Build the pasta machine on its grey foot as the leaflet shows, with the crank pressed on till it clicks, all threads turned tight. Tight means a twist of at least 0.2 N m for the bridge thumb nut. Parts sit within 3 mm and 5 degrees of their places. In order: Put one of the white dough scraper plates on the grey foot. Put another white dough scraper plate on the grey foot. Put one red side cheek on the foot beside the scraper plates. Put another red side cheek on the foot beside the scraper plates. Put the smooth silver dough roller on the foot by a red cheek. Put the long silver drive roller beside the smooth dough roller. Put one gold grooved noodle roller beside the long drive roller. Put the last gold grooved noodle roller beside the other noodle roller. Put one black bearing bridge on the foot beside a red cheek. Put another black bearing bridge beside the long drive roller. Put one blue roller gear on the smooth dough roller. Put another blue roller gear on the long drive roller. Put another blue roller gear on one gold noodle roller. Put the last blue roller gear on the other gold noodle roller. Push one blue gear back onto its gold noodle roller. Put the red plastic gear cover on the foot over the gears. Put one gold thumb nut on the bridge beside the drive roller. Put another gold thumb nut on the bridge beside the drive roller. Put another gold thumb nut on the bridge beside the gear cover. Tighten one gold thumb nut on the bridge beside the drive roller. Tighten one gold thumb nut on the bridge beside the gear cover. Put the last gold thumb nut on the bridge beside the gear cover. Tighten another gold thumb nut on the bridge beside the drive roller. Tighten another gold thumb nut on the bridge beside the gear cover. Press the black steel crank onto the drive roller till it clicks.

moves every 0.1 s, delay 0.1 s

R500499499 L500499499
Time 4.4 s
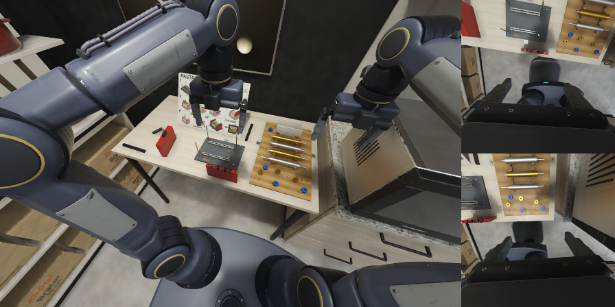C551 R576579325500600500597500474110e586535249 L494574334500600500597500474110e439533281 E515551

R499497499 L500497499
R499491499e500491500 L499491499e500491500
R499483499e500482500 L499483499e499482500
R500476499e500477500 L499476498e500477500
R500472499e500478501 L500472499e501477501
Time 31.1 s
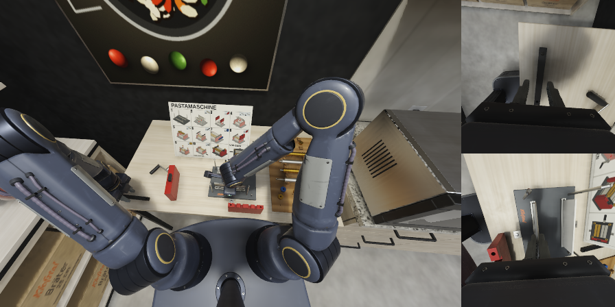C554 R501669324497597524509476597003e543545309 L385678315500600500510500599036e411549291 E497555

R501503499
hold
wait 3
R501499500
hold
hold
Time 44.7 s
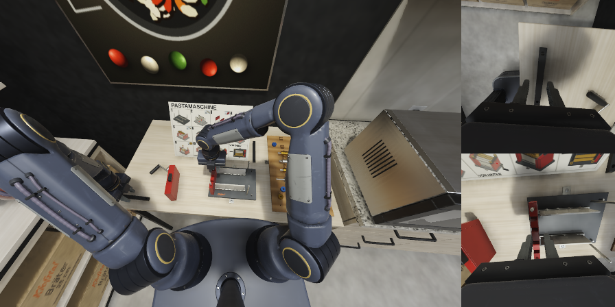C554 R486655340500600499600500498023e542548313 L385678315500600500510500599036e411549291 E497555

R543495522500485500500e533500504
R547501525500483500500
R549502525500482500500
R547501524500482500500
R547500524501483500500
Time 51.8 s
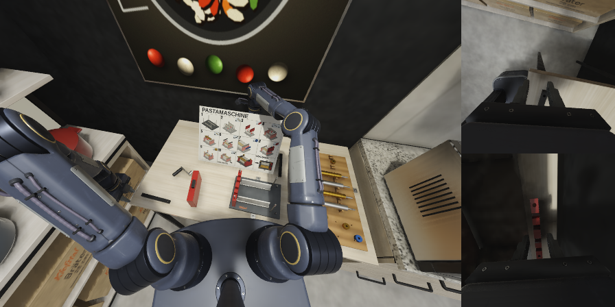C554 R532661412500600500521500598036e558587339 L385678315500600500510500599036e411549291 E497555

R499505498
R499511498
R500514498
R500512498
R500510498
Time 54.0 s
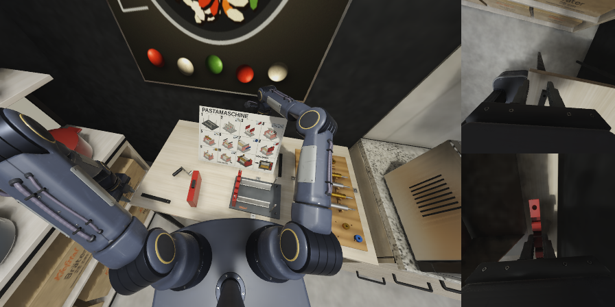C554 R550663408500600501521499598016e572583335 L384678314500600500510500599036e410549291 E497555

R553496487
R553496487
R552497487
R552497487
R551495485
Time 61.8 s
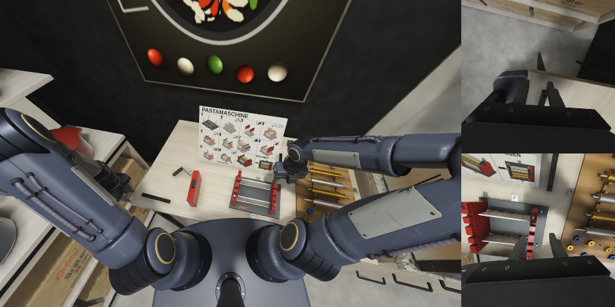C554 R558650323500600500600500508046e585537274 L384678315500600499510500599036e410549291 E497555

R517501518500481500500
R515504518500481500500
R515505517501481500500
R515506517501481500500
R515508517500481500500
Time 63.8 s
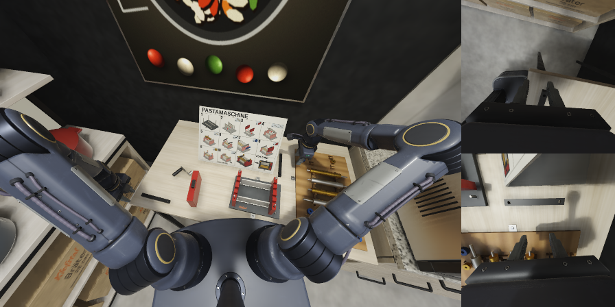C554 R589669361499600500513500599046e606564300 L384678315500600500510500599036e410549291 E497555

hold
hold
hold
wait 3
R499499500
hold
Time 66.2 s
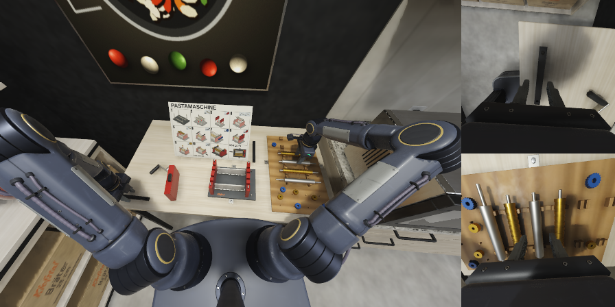C554 R590670363500600500508500600046e606565302 L384678315500600500510500599036e410549291 E497555

hold
R499507499
R500514498
R500516498
R500515499
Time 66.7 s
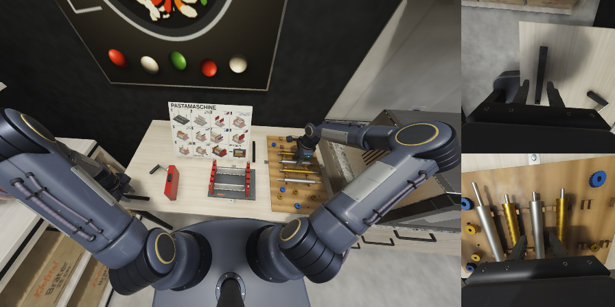C554 R590674363500600500508500600046e607567303 L384678315500600500510500599036e410549291 E497555

R500513499
R500511499501499500500
R500507499
R500502499500500500460
R500499499500501500460
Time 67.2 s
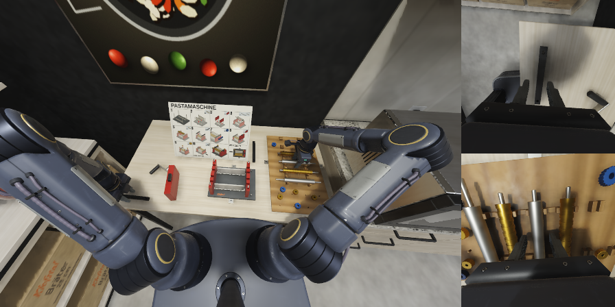C554 R590680363500600500507500600046e608570305 L384678315500600500510500599036e410549291 E497555

R500499499500501500460
hold
R500499499500500500461
R500499499
hold
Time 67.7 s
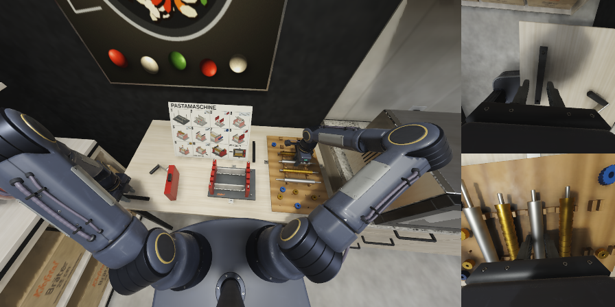C554 R590680363500600500508500600024e608570305 L384678315500600500510500599036e410549291 E497555

hold
R500497499
R500486499
R497473499
R486464496
R472462494
R460467492
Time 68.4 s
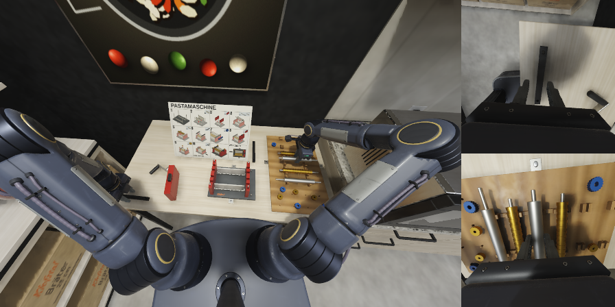C554 R586669362500600500508500600024e605565302 L384678315500600500510500599036e410549291 E497555

R453474491
R451478491e485488502
R451479491
R451480490
R450481490
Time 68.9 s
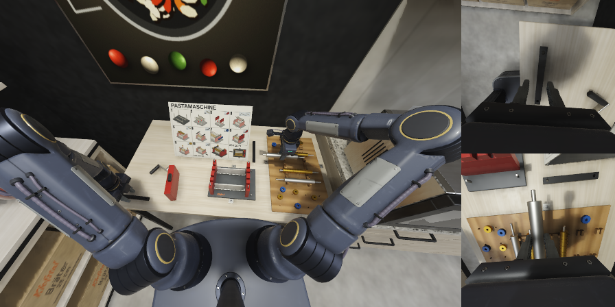C554 R559655357500600500508500600024e595554301 L384678315500600500510500599036e410549291 E497555

R449484490
R449488490
R448492489
R447494489e479503519
R448496490
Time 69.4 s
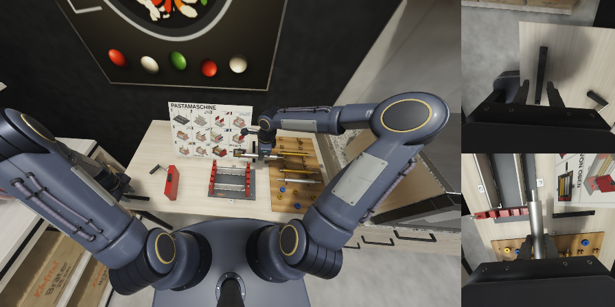C554 R534650352501600500508500600024e586552306 L384678315500600500510500599036e410549291 E497555

R448498490
R449499490
R450501490
R462507492
R476514495
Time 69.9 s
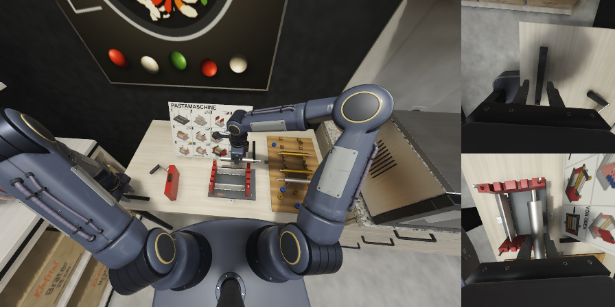C554 R506651347501600500508500600024e568555319 L385678315500600500510500599036e411549291 E497555

R490518497
R497518498
R501511499
hold
R501499499
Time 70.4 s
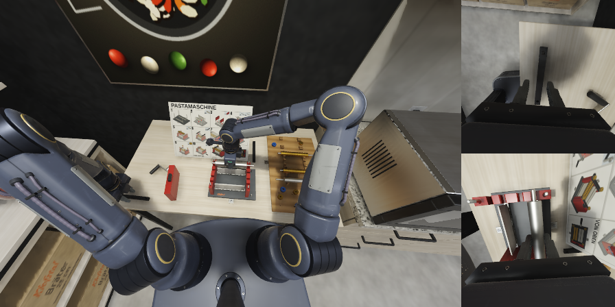C554 R503659347500600500508500600024e565558322 L385678315500600500510500599036e411549291 E497555

hold
hold
hold
R502498499
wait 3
R501500499
R501502499
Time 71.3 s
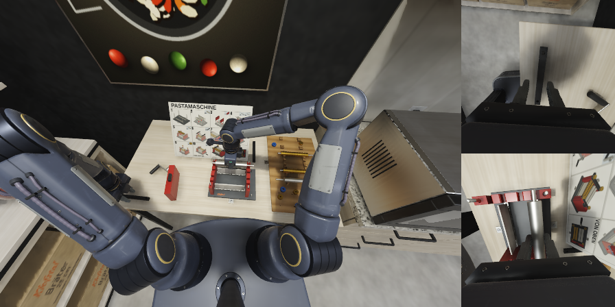C554 R503659347500600500508500600024e565558322 L385678315500600500510500599036e411549291 E497555

R502503499
R501504499
R501504499
R501504499e501505504
R501503499
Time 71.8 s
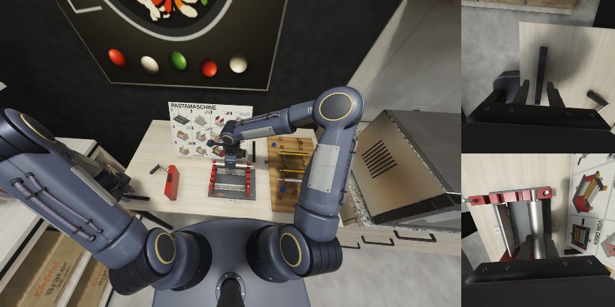C554 R503661347500600500508500600024e565560324 L385678315500600500510500599036e411549291 E497555

R501504499
R501503499
R501503499
R501504499
R501504499
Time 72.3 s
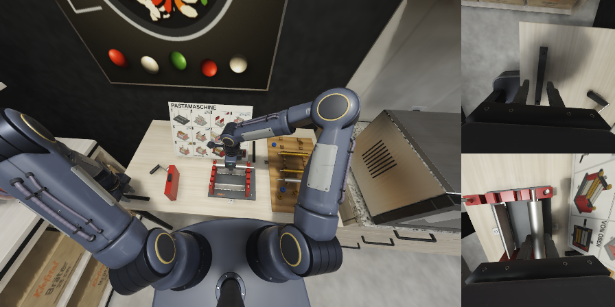C554 R503664347500600500508500600024e564561325 L385678315500600500510500599036e411549291 E497555

R501503499
R501503499
R500503499
hold
hold
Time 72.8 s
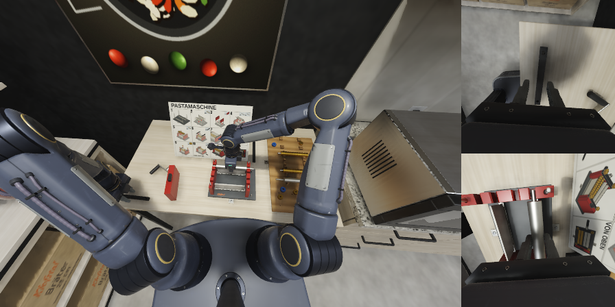C554 R503666347500600500508500600024e564562326 L385678315500600500510500599036e411549291 E497555

R501500499
hold
R501500499500500500510
R501500499500500500508
hold
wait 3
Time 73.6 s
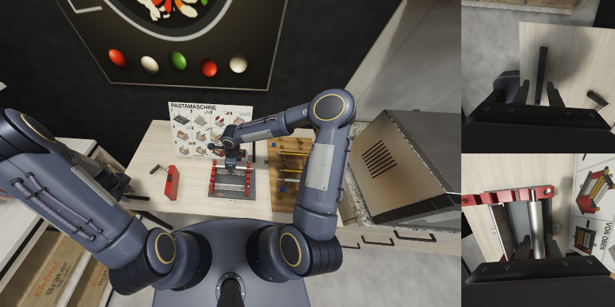C554 R503666347500600500508500600032e564562326 L385678315500600500510500599036e411549291 E497555

R501492499
R501480499
R508471498500500500513
R520467497
R534471495
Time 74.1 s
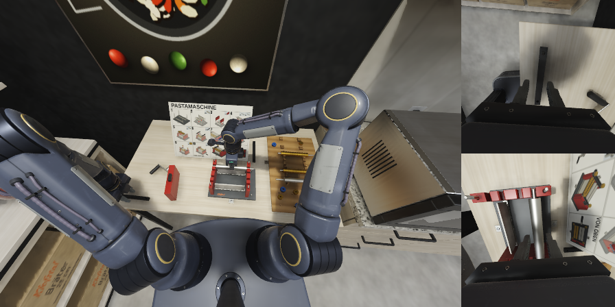C554 R507655346500600500508500600032e569556319 L385678315500600500510500599036e411549291 E497555

R545482493
R550492492500500500500
R551499492e531492473
R551504492
R552509493
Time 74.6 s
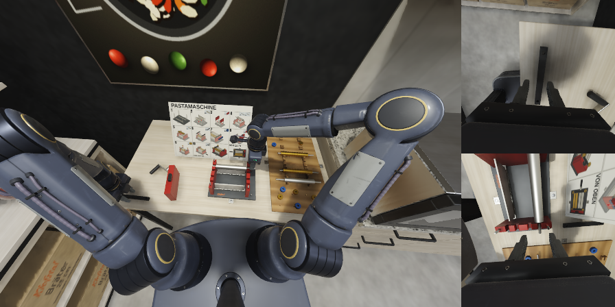C554 R532651343500600500508500600045e585550304 L384678315500600500510500599036e410549291 E497555

R550513493
R550515492
R549516492
R549516493
R549516493
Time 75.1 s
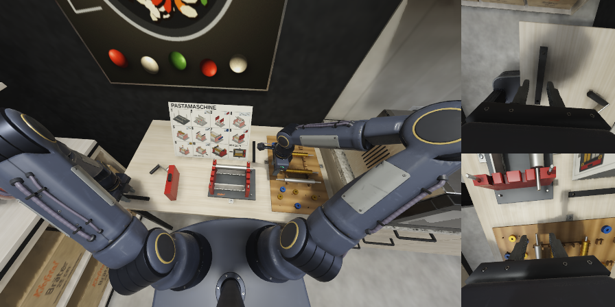C554 R558659340500600500508500600045e594549294 L384678315500600500510500599036e410549291 E497555

R549516493
R548516492e517506487
R548516493
R544514493
R534511494
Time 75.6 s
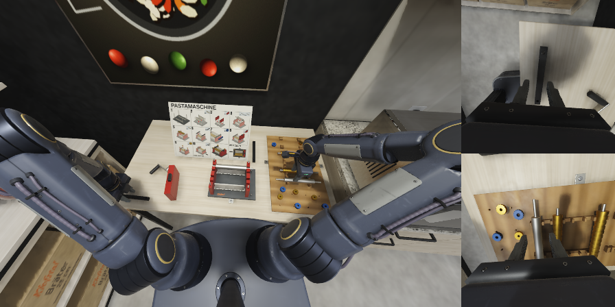C554 R581667337500600500508500600045e601551288 L384678315500600500510500599036e410549291 E497555

R522507496
hold
R502500499
hold
hold
hold
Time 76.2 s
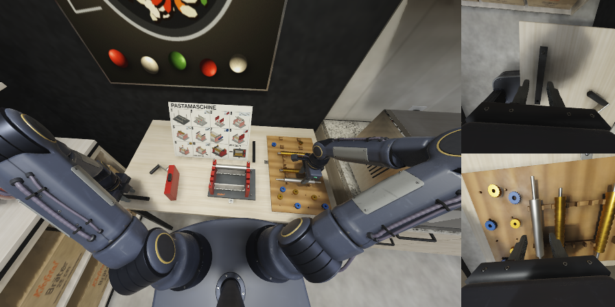C554 R589670335500600500508500600045e604552286 L384678315500600500510500599036e410549291 E497555

hold
R499499499
hold
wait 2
R499507499
R498515499
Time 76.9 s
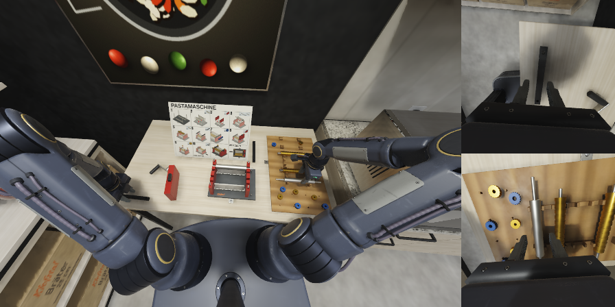C554 R588671336500600500508500600045e604553287 L384678315500600500510500599036e410549291 E497555

R499517499
R499514499
R500513499500499500500
R500512499
R500507499
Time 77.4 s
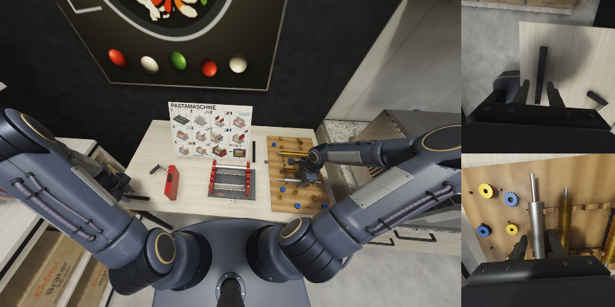C554 R588679335500600500507500600045e606557291 L384678315500600500510500599036e410549291 E497555

R500502499501500500460
R500500499501500500460
R500499499500501500460
R500499499
R500499499500500500467
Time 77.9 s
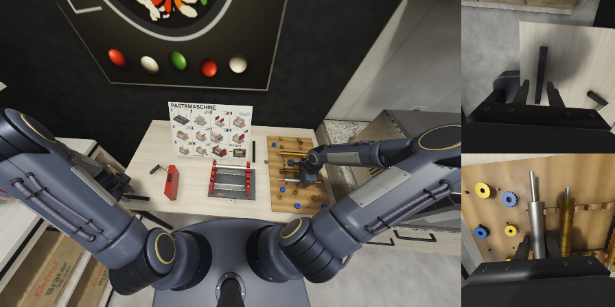C554 R588680335500600500508500600025e606558293 L384678315500600500510500599036e410549291 E497555

hold
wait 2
R500497499
R500487499
R498475499501500500500
R486468500504500500500
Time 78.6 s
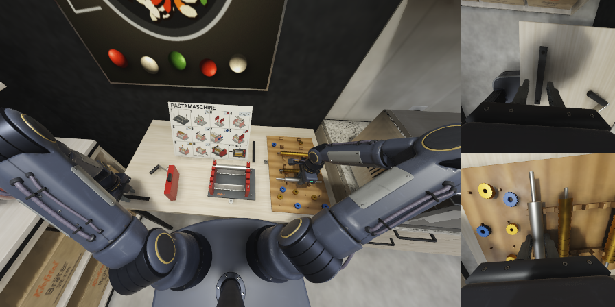C554 R587675335500600501508499600024e604555289 L384678315500600500510500599036e410549291 E497555

R472466502508500500500
R460473503512500499500
R453481503514500499500
R450486503514500499500e480488501
R449486503515500499500
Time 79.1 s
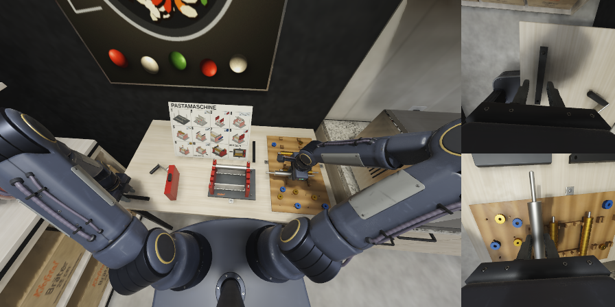C554 R567662337502598521508479597024e593544284 L384678315500600500510500599036e410549291 E497555

R451486503515500499500
R449485502515500500500
R449485503515500500500
R449485503515500500500
R449486503515500499500e480510538
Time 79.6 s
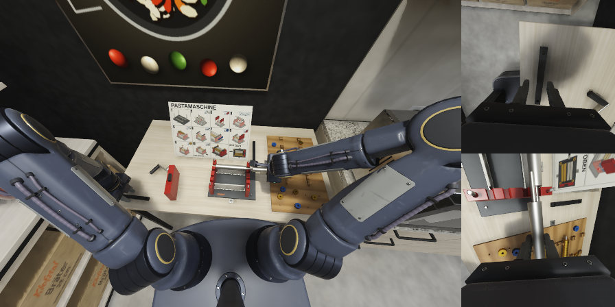C554 R540655339504588547507453588024e583542293 L384678315500600500510500599036e410549291 E497555

R450487503515500499500
R450489503515501500500
R450491502515500500500
R450493502515500499500
R453496502514500499500
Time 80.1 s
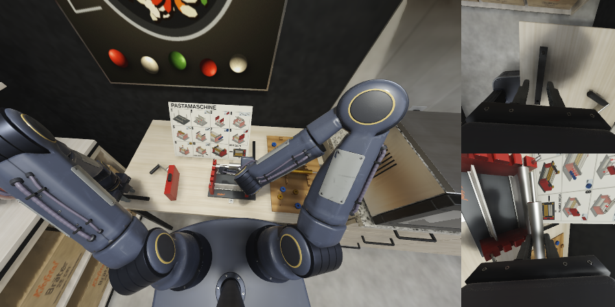C554 R513650341505572569506431572024e561550315 L384678315500600500510500599036e411549291 E497555

R464505501511500499500
R478513499507500500500
R491518499503500500500
R499517499
R501511499
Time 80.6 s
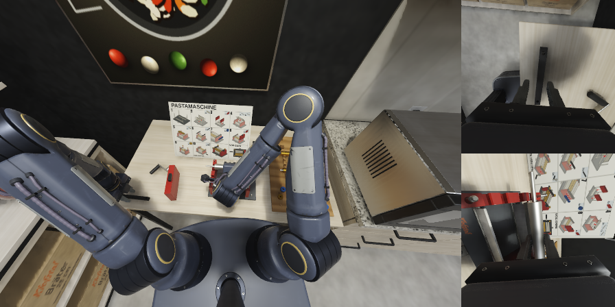C554 R502657341506564576505423564024e541560325 L385678315500600500510500599036e411549291 E497555

hold
hold
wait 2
R502499499
R503499499
hold
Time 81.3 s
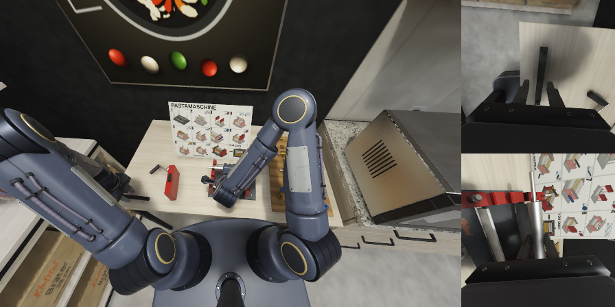C554 R502658341506564576505423564024e541561325 L385678315500600500510500599036e411549291 E497555

hold
hold
R500500499
R500502499
R500504499
R501504499
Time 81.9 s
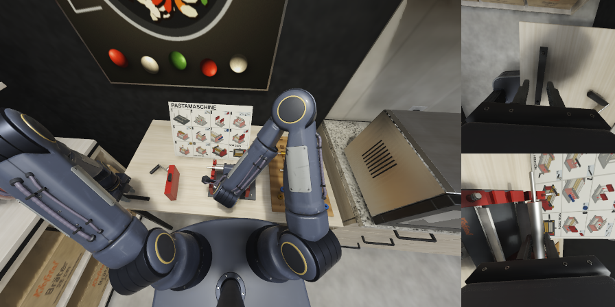C554 R502659341506564576505423564024e540562326 L385678315500600500510500599036e411549291 E497555

R501504499
R501504499
R501504499
R501503499
R501504499
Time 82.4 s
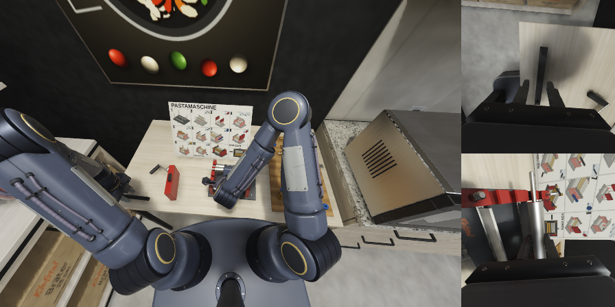C554 R502662341506564576505423564024e539564327 L385678315500600500510500599036e411549291 E497555

R501504499
R501504499
R501504499
R501504499
R501504499
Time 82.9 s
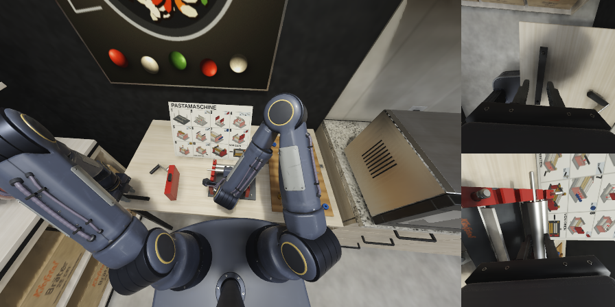C554 R502664341506564576505423564024e537567329 L385678315500600500510500599036e411549291 E497555

R501503499
hold
hold
R501501498499500500510
R501501498499500500508
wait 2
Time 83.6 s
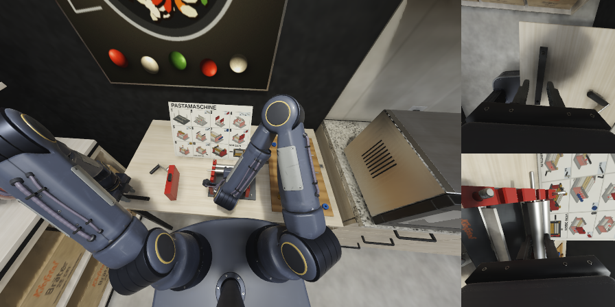C554 R502665341506564577505423564024e536567329 L385678315500600500510500599036e411549291 E497555

hold
R501499497
R501491489
R502483481500500500513e502488494
R514477481496500500500
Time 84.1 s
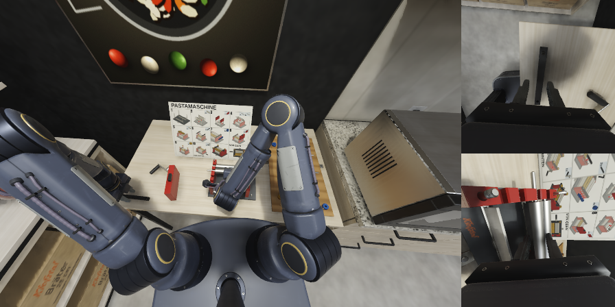C554 R502663338506564576505424564032e536565327 L385678315500600500510500599036e411549291 E497555

R529475487491500501500
R542480497488500501500
R549488505487500501500
R552495509486500501500
R552499509485500502500
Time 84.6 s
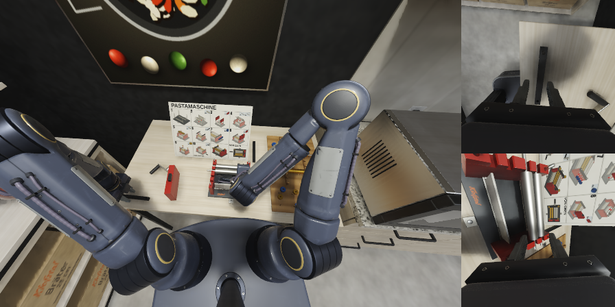C554 R520654336505577563506437577045e570549311 L385678315500600499510500599036e410549291 E497555

R552504509485500502500
R551509509486500501500
R550513509486500501500
R550513509486500501500
R551513509486500501500
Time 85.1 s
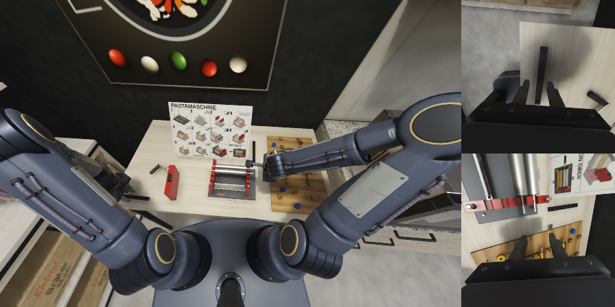C554 R548658341503592540508460591045e588543291 L384678315500600500510500599036e410549291 E497555

R550514508486499501500e522510496
R551514508486499501500e526516501
R550514508486499501500e526520504
R549513508486500501500e525522506
R548513507486500501500e524524508
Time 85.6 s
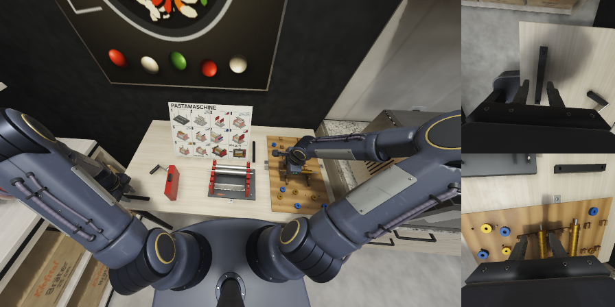C554 R574666346501599515508484598045e600552291 L384678315500600500510500599036e410549291 E497555

R540511506489499501500
R529508504492499500500
R516503502
hold
R500499499500500500500
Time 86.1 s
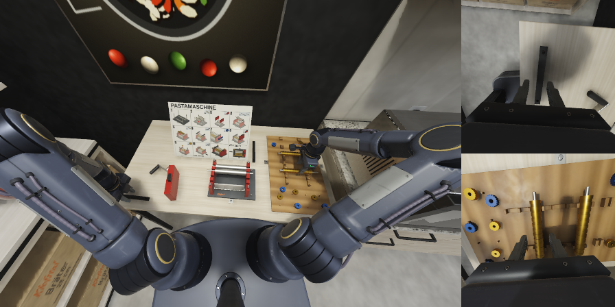C554 R590670349500600500508500600045e606558293 L384678315500600500510500599036e410549291 E497555

hold
R500500499
hold
hold
R499499499
hold
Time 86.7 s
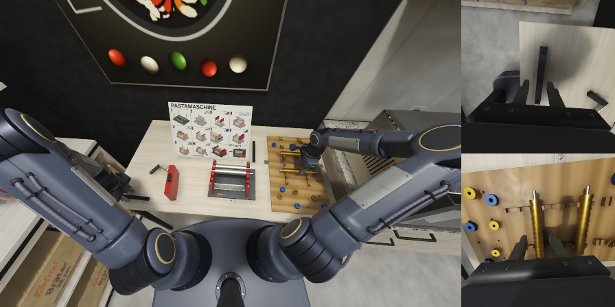C554 R590670349500600500508500600045e606559293 L384678315500600500510500599036e410549291 E497555

hold
hold
R499507499
R498515499
R498517499
R500515499
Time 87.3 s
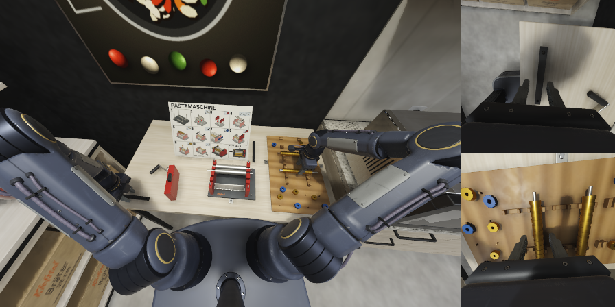C554 R589674349500600500508500600045e607561296 L384678315500600500510500599036e410549291 E497555

R500513499
R500511499
R500507499
R500502499500500499460
R500500499500500500460
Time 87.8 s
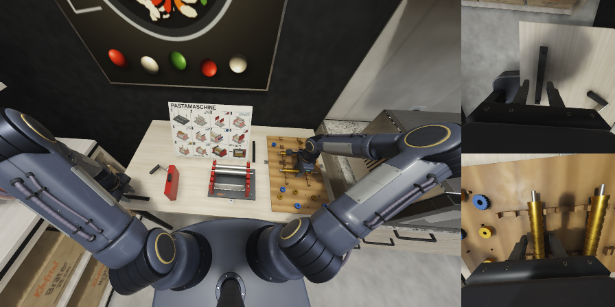C554 R589680349500600500508500600045e607564299 L384678315500600500510500599036e410549291 E497555

R500499499500500500460
R501499499500500500463
hold
R500499499
hold
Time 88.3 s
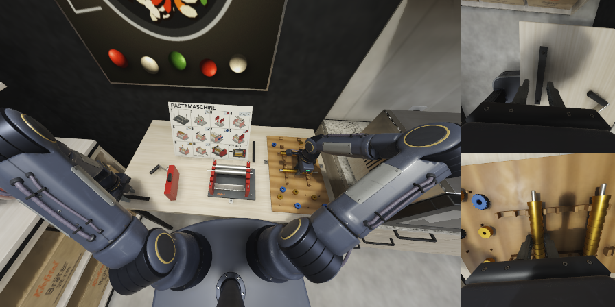C554 R589680349500600500508500600024e607564299 L384678315500600500510500599036e410549291 E497555

hold
R500497499
R500486499
R497473499501500500500
R485466496504500500500
R470466494507500499500
R458473492509500499500
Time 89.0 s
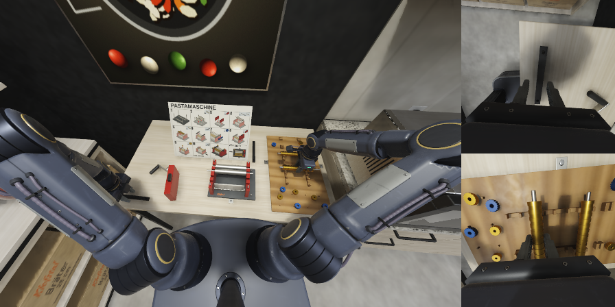C554 R583668348500600505508495600024e602555292 L384678315500600500510500599036e410549291 E497555

R451480491511500499500e480479491
R449485490511500499500e480483495
R450486490511500500500
R450485490512500500500
R450485489512500500500
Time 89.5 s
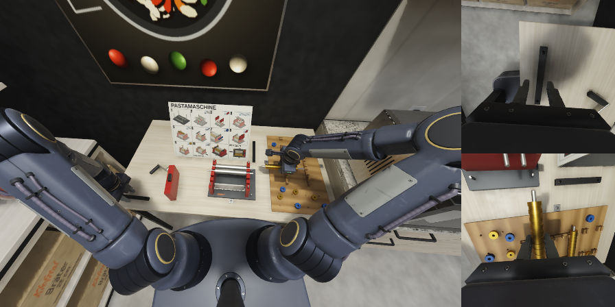C554 R557659343502597526508474596024e591544289 L384678315500600500510500599036e410549291 E497555

R449486489511500500500
R450486490511500499500
R451486490512501499500
R450487490512501500500
R449489489512500500500e469507533
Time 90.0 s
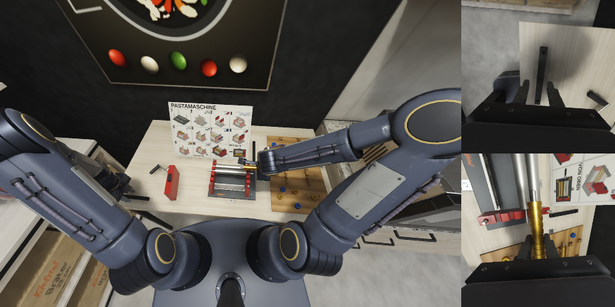C554 R532653339504590544507456589024e581542294 L384678315500600500510500599036e410549291 E497555

R449492490511500500500e461510536
R449494489511500500500e450511534
R452497489511500499500e444513529
R464505491509500499500
R476513494506500500500
